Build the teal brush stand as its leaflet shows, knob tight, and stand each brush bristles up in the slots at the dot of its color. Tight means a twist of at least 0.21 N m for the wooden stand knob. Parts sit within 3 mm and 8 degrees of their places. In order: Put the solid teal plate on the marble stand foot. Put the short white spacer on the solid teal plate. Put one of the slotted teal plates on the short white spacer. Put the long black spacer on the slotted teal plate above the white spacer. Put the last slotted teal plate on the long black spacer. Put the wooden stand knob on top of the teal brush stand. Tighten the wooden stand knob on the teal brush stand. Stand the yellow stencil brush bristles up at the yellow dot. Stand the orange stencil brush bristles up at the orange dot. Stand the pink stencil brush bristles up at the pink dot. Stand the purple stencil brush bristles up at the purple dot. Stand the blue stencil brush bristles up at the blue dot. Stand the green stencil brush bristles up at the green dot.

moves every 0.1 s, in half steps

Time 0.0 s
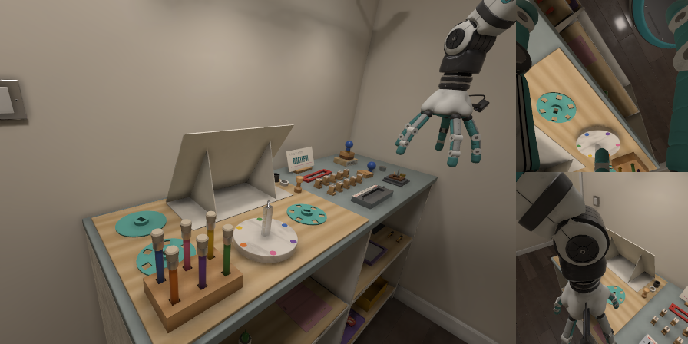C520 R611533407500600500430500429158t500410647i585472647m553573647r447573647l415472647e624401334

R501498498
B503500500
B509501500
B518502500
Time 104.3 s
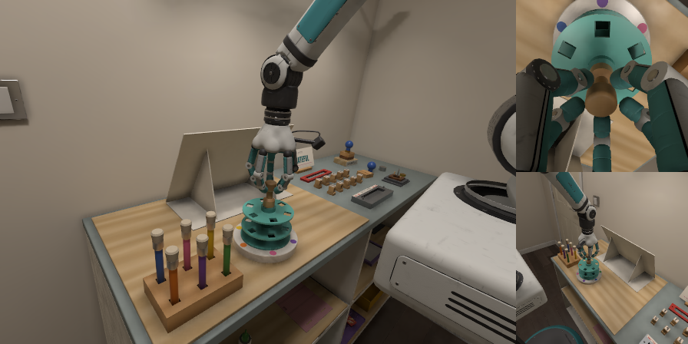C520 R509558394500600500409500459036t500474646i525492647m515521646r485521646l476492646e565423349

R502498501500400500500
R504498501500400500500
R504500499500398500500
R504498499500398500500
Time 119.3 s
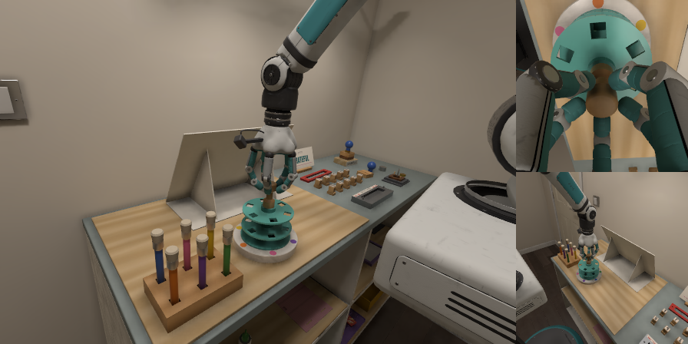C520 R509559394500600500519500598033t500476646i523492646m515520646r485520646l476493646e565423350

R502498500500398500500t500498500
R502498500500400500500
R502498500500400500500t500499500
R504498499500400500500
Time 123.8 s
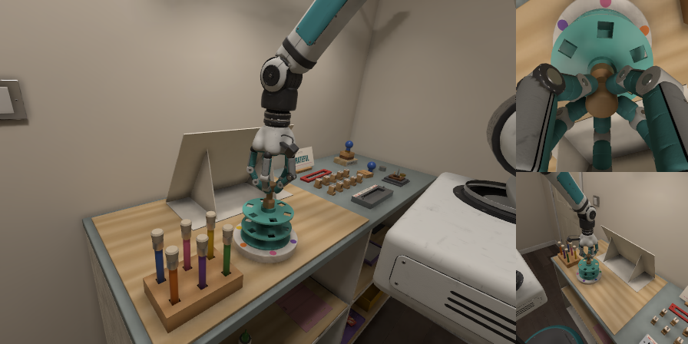C520 R509559394500600500428500569023t500480645i519494645m511516645r489516646l481494645e565424350

R502498500499600502500
R502498500500600500500
R502496500500600500500
R502498500500600500500t500512494i483507490m489486491r511484489l517505491
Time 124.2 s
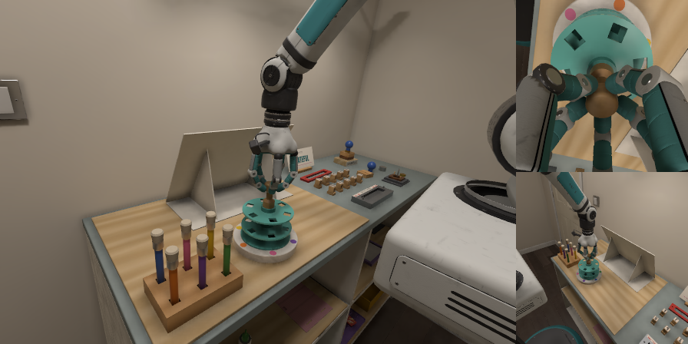C520 R509559394500600500496500600023t500480645i519493645m512515645r489516646l481494645e565424350

R502498500500596500500t500513493i481508488m487485489r512482487l519505489
R501498498500578502500t500514492i480509487m486484488r512481486l520505488
R502498500500554502500i481511487m485485487r510479486l521503488
R502496500500528500500i482513487m483486487r508477486l522499488
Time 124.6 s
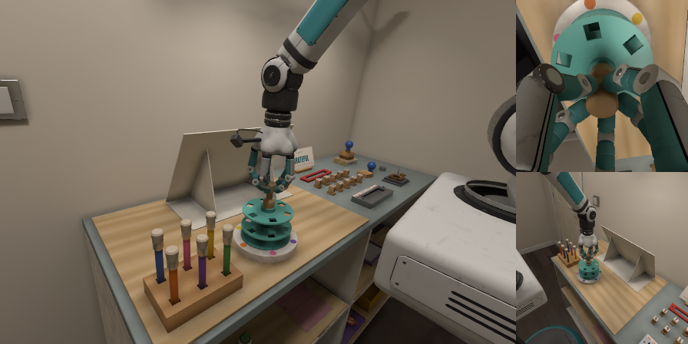C520 R509559394500600500546500589023t500480645i518490645m515513645r493518646l481498645e565424350

R502496500500510500500i482514487m481487487r506477486l522497488
hold
Ri483516487m481488488r506476486l522496488
R502496500500504500500
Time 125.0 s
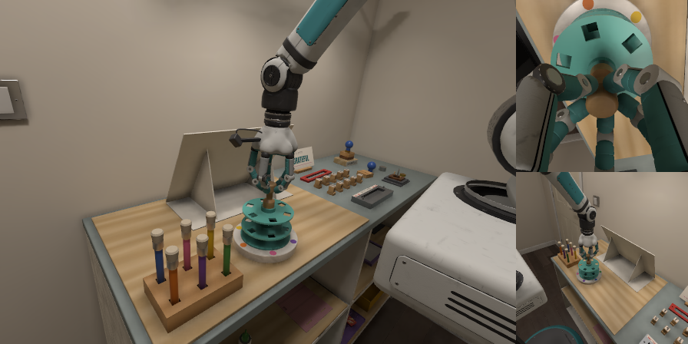C520 R509559394500600500547500588023t500480645i518492645m514514645r492518646l481496645e565424350

R502496500500516500500
R502498500500528502500i482515487m481488487r506476486
R502498500500522502500
Ri483515487m480488487r505476486l523497487
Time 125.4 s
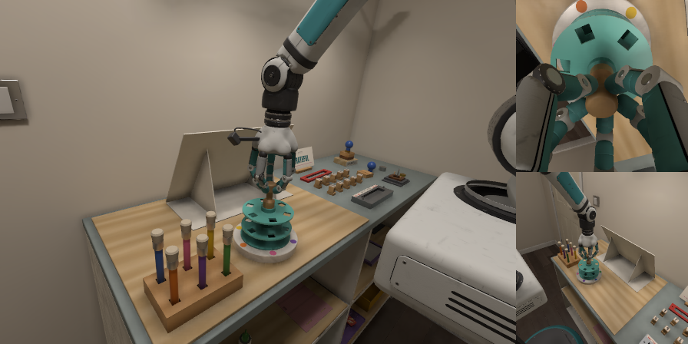C520 R509559394500600500559500581023t500480645i518493645m513514645r491517646l481495645e565424350

hold
hold
R502498500500518500500m482488488r506476486
R502498500500530500500
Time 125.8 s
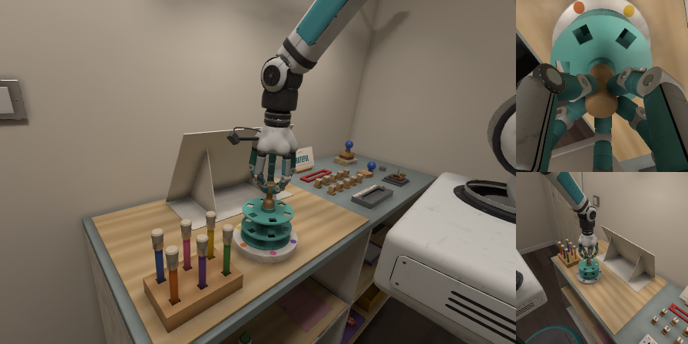C520 R509559395500600500565500576023t500480645i519495645m511516645r490516646l481493645e565424350

R501498498500522500500
Ri482511488l522500487
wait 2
Rt500507497i491506495m491493495r505488494l512501495
Rt500499500i499500500m500499500r500499500l501500500
Ri501500500m500501500r499500500l499500500
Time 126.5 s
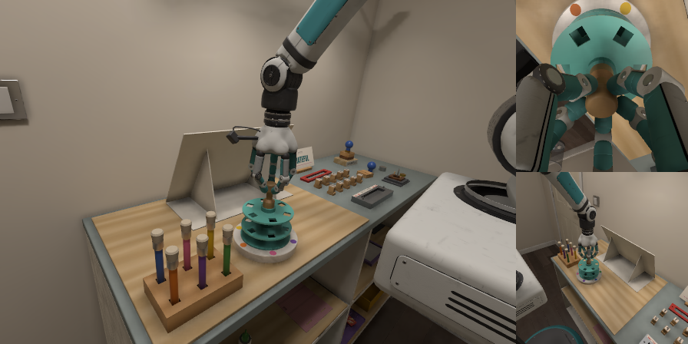C520 R509559394500600500569500572025t500479646i519495645m512516646r489518647l480493646e565424350

R504498499r499500500
Rt500499499i501500499m500501499l500499499
Rr499500499l500499499
Rt500497500i503499500m501502500r498502499l497498500
Rm501503500r498502499
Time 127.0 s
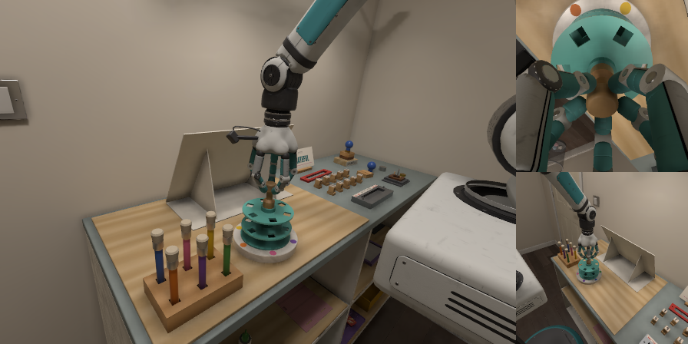C520 R509559394500600500570500572029t500477645i522494645m513518646r488519646l479492645e565423350

Rt500499500i502500500m501502500l498499500
Rt500499500i502499500m502502500r498502500l498500500
Rt500498501i502499501m502502501r498502501l498500501
Rt500497501
Rt500498501i502499501r498501501l498500501
hold
Rr499500500
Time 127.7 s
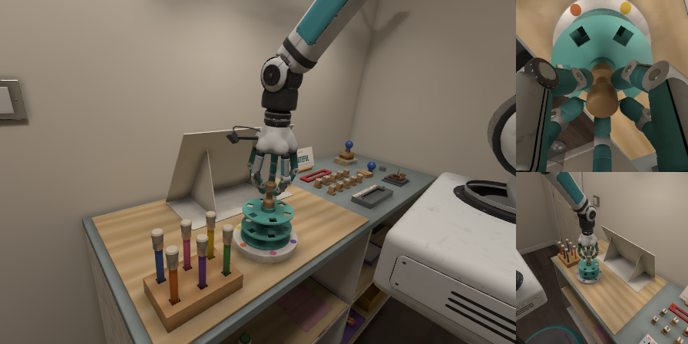C520 R509559394500600500570500572038t500473646i526492646m516522647r484522647l474491647e565423350

R502488500t500502500i498500500m499498500r501498500l502501500
R502468500t500503499i495501498m497495498r504495498l505502498
R499452496500498500500t500500501i499500500m499499500r501499500l501501500
R494448491500492500500t500501500i498500499m498498499r502498499l502501499
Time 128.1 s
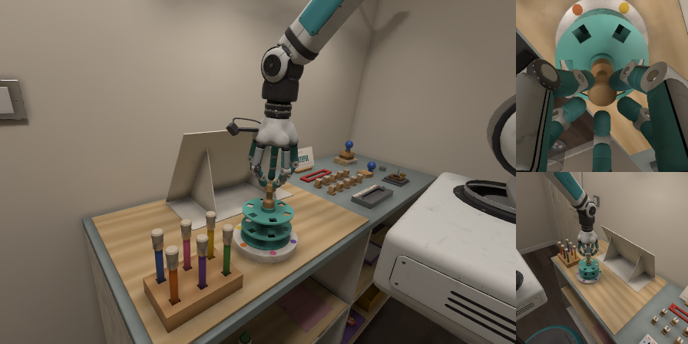C520 R508553394500600500569500572032t500475646i523493645m514519646r486519646l477493646e568422347

R481460480500484500500t500506497i492502496m495493496r505493496l509503496
R462480464500478500500t500501500i501500501m500500501r500499500l500499500
R446496450498474500500t500503499i496501499m498497498r503496498l504501498
R435506440498468500500t500505498i493502497m496494497r504494497l507502497
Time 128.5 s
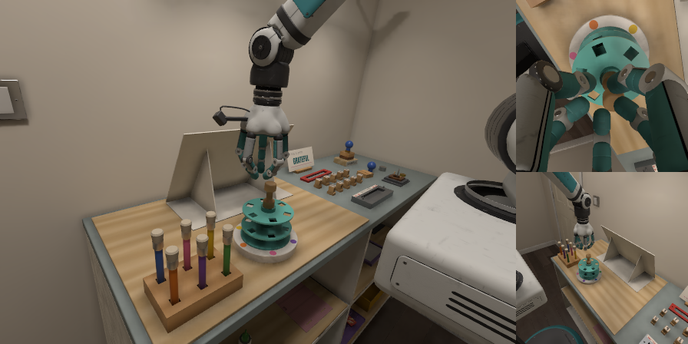C520 R500548386500600500557500582026t500477645i521493645m512516645r488516645l480493644e568422344

R430512435500464500500t500498501i503499502m502503502r497504502l496499502
R430518433500462500500
R430522435499464502500
R435524438499466502500m502503501
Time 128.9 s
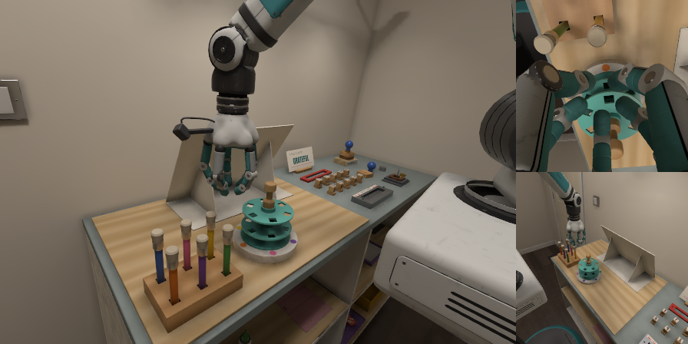C520 R484552372501600500532499595031t500476646i522493646m513518647r486519646l478493646e557425343

R446520448499470502500i501500500
R462514462499478502500
R480506478500488500500
R494500491500496500500
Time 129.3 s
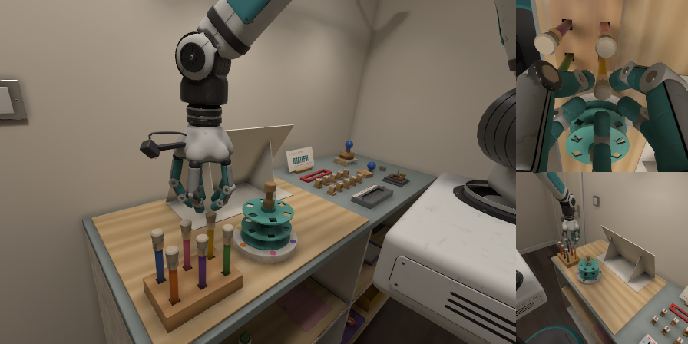C520 R474556363501600500515499599033t500475646i523492647m514520647r485520647l477492646e550428341

hold
hold
R513510509
R521522517
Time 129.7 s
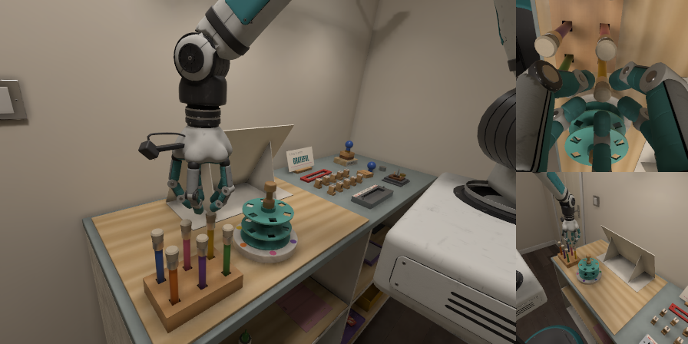C520 R475557363500600500515500599033t500475646i523492647m514520647r485520647l477492646e550428342

R521532517
R514536513
R508530506
R504520501500498502500
